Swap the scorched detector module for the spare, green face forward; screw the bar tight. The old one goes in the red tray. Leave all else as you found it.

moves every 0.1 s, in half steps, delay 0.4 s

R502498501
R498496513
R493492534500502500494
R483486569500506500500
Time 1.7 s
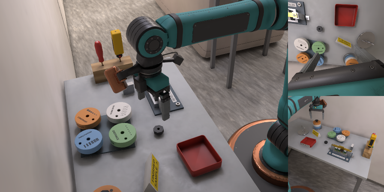C539 R496648415500600500558500418110

R474480604500508500496
R464478633500510500500
R459476651500510500496
R457474661500512500500
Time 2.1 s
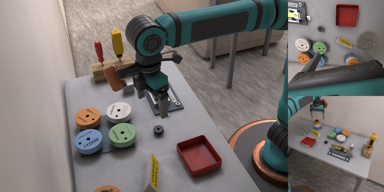C539 R495647417500600500557500418104

R454474665502512501496
R454472667502512501500
R456474666502512501496
R456478668502512501500
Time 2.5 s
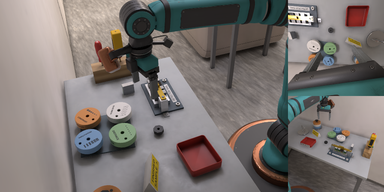C539 R490644437500600499553499415096

R454482668502512501495
R455488668502512501500
R455494667502512501496
R455502669503512499500
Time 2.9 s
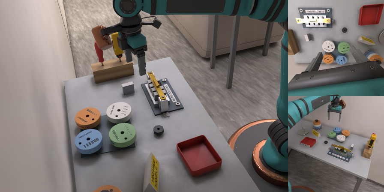C539 R482641463500600499547499412088

R454508668503512499496
R455512668503512499500
R455514668502512501496
R455516668502514501500
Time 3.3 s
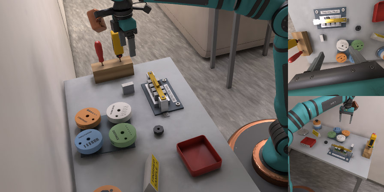C539 R474639492500600499541499409079

R454516667502514501496
R456516661502512501500
R458514653502510501500
R467512628500508500500
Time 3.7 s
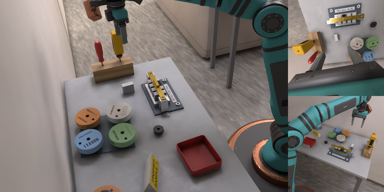C539 R467641515500600500535499406071

R476508597500508500500
R485504562
R494500534
hold
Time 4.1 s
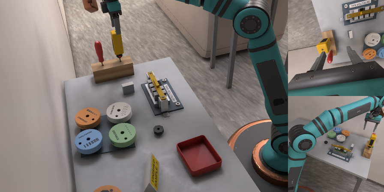C539 R460644539500600500529500404067

R503498505502500501500
hold
hold
hold
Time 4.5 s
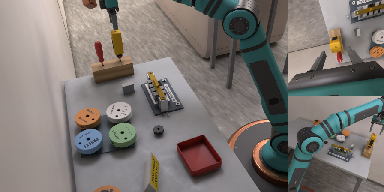C539 R457645549500600499526499404067

hold
R502496499
R504494499
hold
R504494499
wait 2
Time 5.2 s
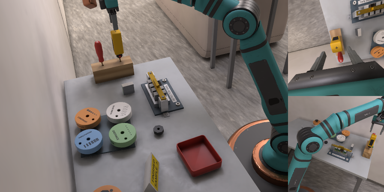C539 R457645550500600500526500404067

hold
R505516497500498500500
R505538495
R506562493
R504578495
R503588497
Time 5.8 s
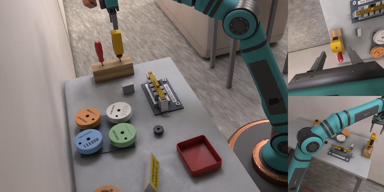C539 R457645550500600500526500404067

R502590499
R504578499
R504560499
R504536499
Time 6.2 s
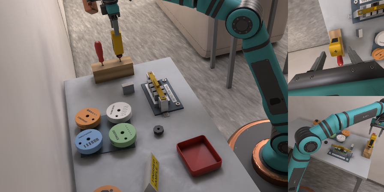C539 R458653549500600500527500404067

hold
hold
R502500501
hold
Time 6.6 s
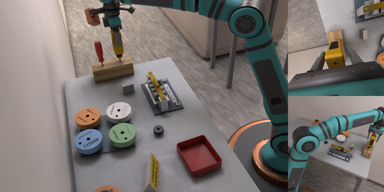C539 R458667549500600500527500404067

R502498501500500500465
hold
hold
hold
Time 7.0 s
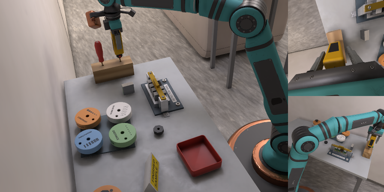C539 R458668549500600500527500404067

hold
hold
R502472499
R502446499
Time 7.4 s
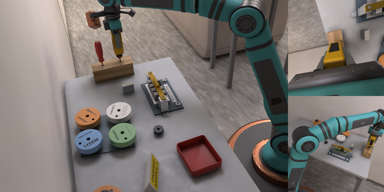C539 R458668549500600500527500404042

R502408499
R505380497
R513376485
R527388464
R550412429
R572434396
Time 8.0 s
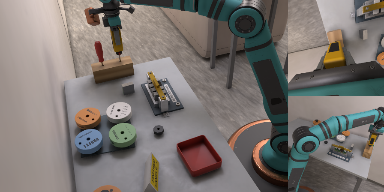C539 R457663549500600500527500404042

R587448371
R597458359
R601468352
R602478350
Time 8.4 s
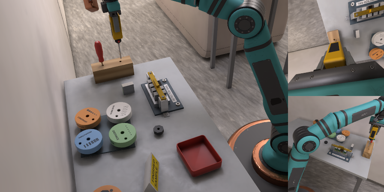C539 R460646545500600500527500404042

R602490348
R602502348
R602512350
R603522353
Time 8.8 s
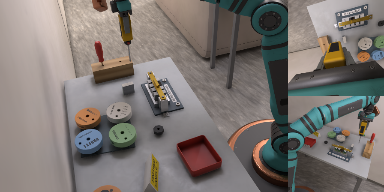C539 R474639524500600500527500404042

R593526365
R582530382
R560534415
R538536447
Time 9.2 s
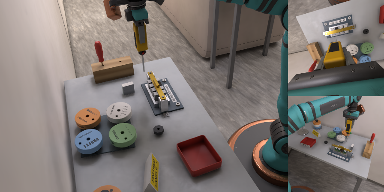C539 R489639501500600501527500404042

R520528475501500498500
R510514488
hold
hold
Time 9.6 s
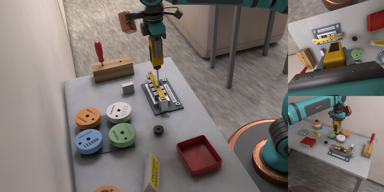C539 R503645480500600500527500404042

hold
R502498501
R504502501
R504506501
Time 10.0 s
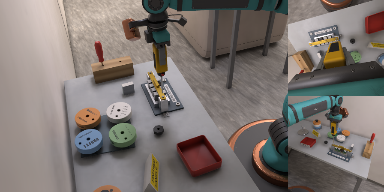C539 R504648478501600501527500404042

R504510501
R504512501
R502514501
R504514499
R504514499
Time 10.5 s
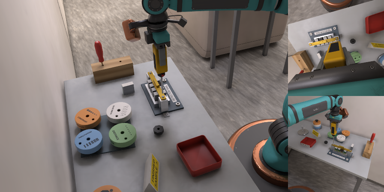C539 R504649478501600501527500404042

R502516499
hold
R500512500
hold
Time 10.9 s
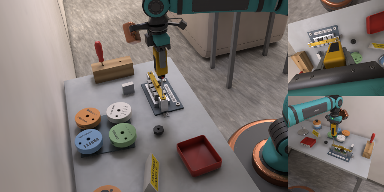C539 R504651479501600501527500404042

R504510501
hold
hold
hold
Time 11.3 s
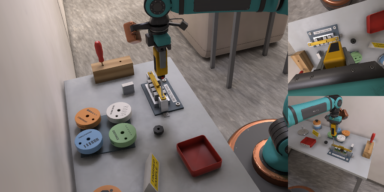C539 R504651478499600499527500404042

hold
hold
R503512505
hold
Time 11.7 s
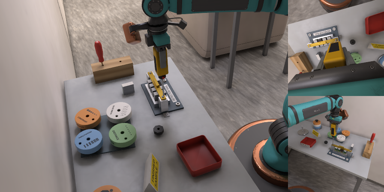C539 R505651478502600501527500404042

hold
hold
hold
hold
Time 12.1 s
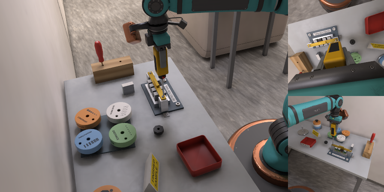C539 R504651478501600501527501404042

hold
R504514501
R503512505
R499512504
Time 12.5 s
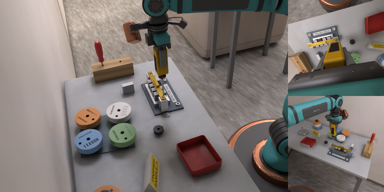C539 R505651478502600500527500404042

hold
R502510501
hold
hold
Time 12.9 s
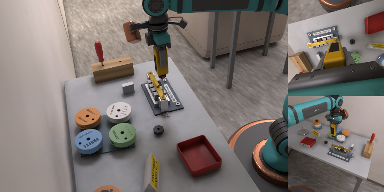C539 R505650478502600500527500404042

hold
hold
hold
hold
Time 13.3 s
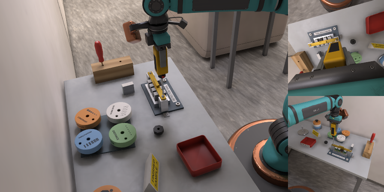C539 R505650478501600501527500404042

hold
hold
hold
hold
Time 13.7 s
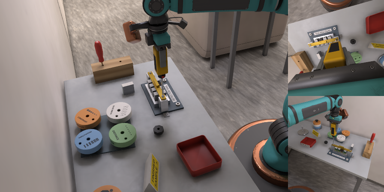C539 R505650478501600501527500404042

hold
hold
hold
hold
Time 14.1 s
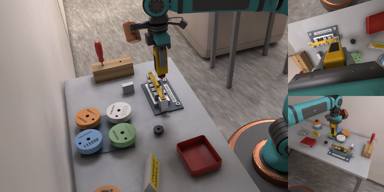C539 R505650478501600501527500404042

hold
hold
hold
hold
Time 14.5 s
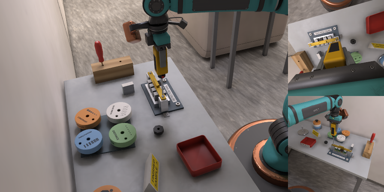C539 R504650478501600501527500404042

hold
hold
hold
hold
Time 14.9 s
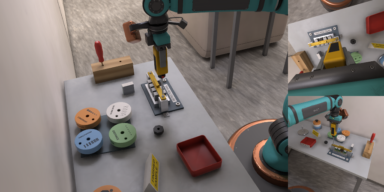C539 R504650478501600501527500404042

hold
hold
hold
hold
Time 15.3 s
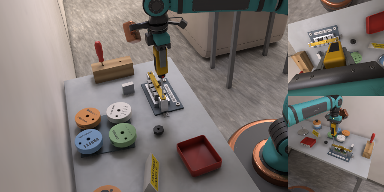C539 R504650478501600501527501404042

hold
hold
hold
hold
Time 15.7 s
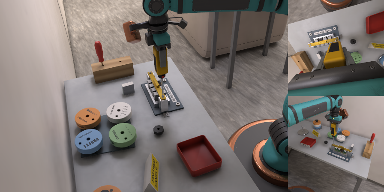C539 R505650478501600501527500404042

hold
hold
hold
hold
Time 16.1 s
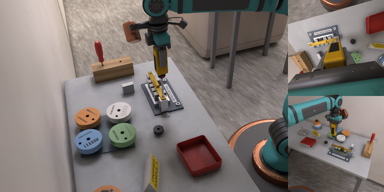C539 R505650478501600501527500404042

hold
hold
hold
hold
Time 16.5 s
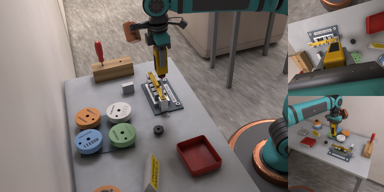C539 R505650478501600501527500404042

hold
hold
hold
hold
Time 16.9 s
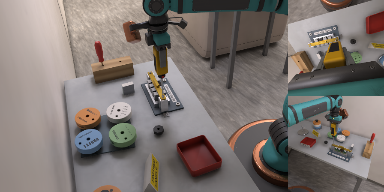C539 R504650478501600501527500404042

hold
hold
hold
hold
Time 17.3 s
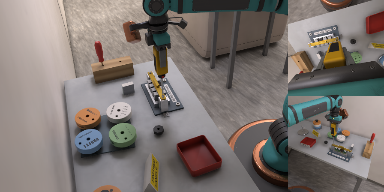C539 R504650478501600501527500404042

hold
hold
hold
hold
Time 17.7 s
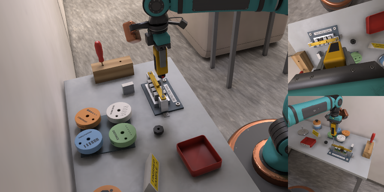C539 R504650478501600501527500404042

hold
hold
hold
hold
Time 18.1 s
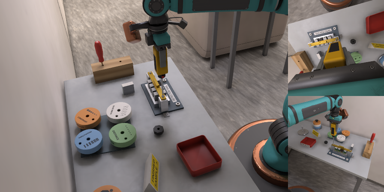C539 R504650478501600501527500404042

hold
hold
hold
hold
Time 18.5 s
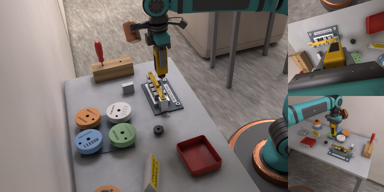C539 R504650478501600501527500404042

hold
hold
hold
hold
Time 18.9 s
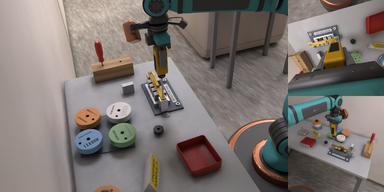C539 R504650478501600501527500404042

hold
hold
hold
hold
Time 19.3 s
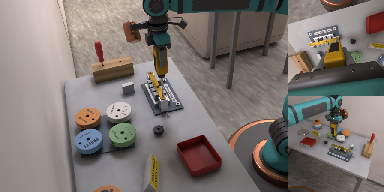C539 R504650478501600501527500404042

hold
hold
hold
hold
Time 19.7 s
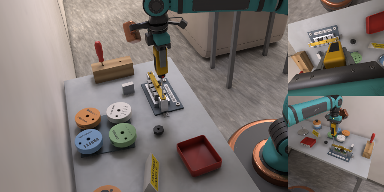C539 R504650478501600501527500404042

hold
hold
hold
hold
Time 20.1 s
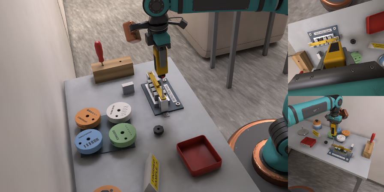C539 R504650478501600501527500404042

hold
hold
hold
hold
